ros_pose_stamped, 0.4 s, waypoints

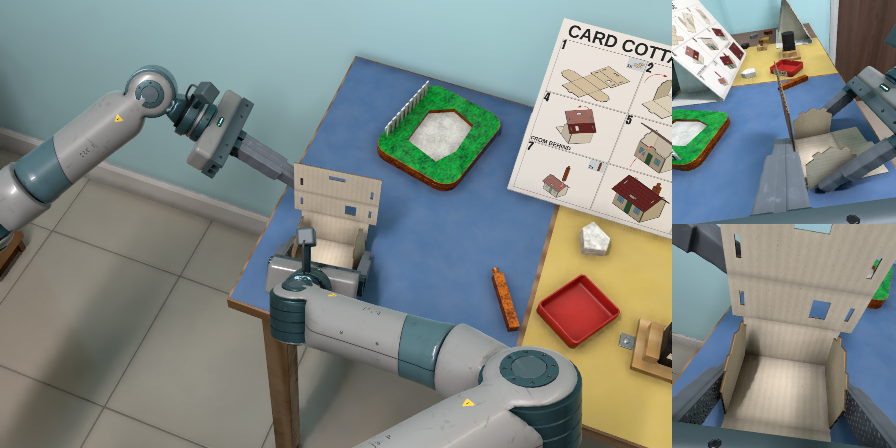R 675 -171 17, 76 14 -63, 18 -98 0, 111. L 719 -99 116, 9 -87 -48, -99 -10 -1, 0. Base. Camera 42 -423 1094, 53 20 -82, 39 -92 3
right_pose: {position: {x: 0.6752, y: -0.1710, z: 0.0170}, orientation: {x: -0.899, y: -0.084, z: -0.428, w: 0.040}}
right_gripper: {position: 0.1108}
left_pose: {position: {x: 0.7191, y: -0.0992, z: 0.1165}, orientation: {x: 0.638, y: -0.578, z: 0.380, w: 0.340}}
left_gripper: {position: 0.0000}
base: {forward: 0.0000, left: 0.0000, turn_left: 0.000}

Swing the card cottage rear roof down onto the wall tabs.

right_pose: {position: {x: 0.6755, y: -0.1714, z: 0.0167}, orientation: {x: -0.899, y: -0.083, z: -0.427, w: 0.041}}
right_gripper: {position: 0.1071}
left_pose: {position: {x: 0.7216, y: -0.1540, z: 0.1024}, orientation: {x: 0.608, y: -0.619, z: 0.349, w: 0.354}}
base: {forward: 0.0001, left: -0.0002, turn_left: 0.000}
